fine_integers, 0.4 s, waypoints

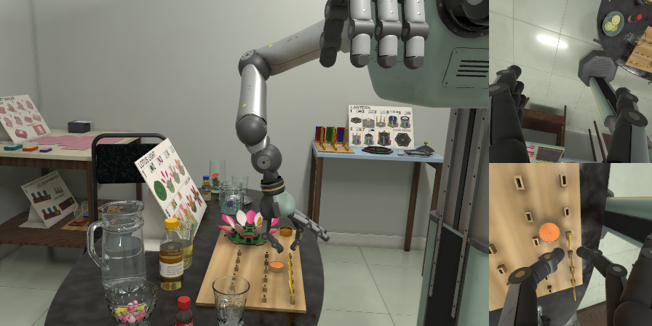R 283 -165 87, -26 5 -97, -94 20 26, 16, tips 0 -18 145, 23 101 131, 0 16 147, -23 102 129. L 376 415 550, 0 0 -100, 0 -100 0, 126, tips 0 76 145, 23 -74 147, 0 -74 147, -23 -74 147. Base. Camera 537 823 530, -14 -97 -22, -99 13 3
28285,-16500,8716,18588,-23021,-3039,1625,0,-1780,14494,2303,10069,13095,0,1616,14693,-2303,10223,12916,37608,41464,54970,31397,4,-30,12610,0,7574,14486,2303,-7409,14653,0,-7410,14652,-2303,-7409,14652,0,0,0

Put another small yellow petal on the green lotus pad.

27532,-16382,5788,18586,-23025,-3039,1655,0,-1794,14490,2303,10317,12853,0,1626,14689,-2303,10183,12960,37598,41455,54980,31401,2,-11,12610,0,7574,14486,2303,-7410,14653,0,-7410,14652,-2303,-7410,14652,3,5,2
